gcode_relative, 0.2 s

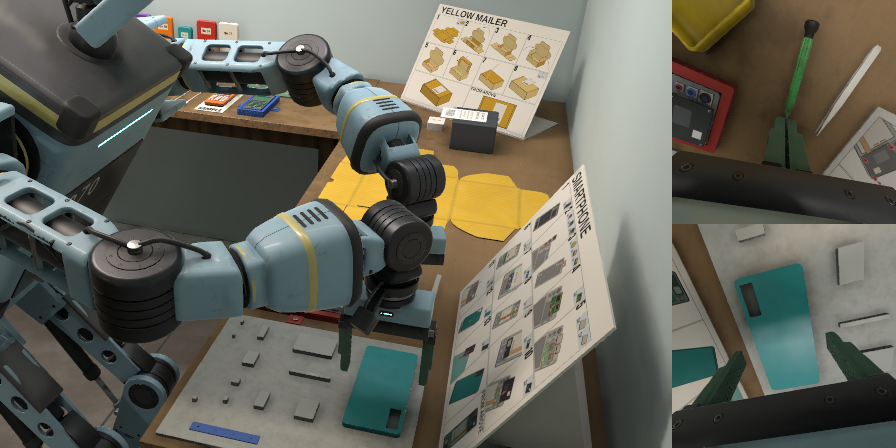R 636 -183 45, 1 0 -100, -100 -1 -1, 98. L 630 30 23, 1 -2 -100, 98 21 0, 1. Base. Camera 728 -940 676, -19 86 -48, 97 24 4

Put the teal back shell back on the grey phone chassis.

T2 G91 G1 X0.1 Y0.3 Z-9.4 A0.0 B0.0 C0.0 S0.3
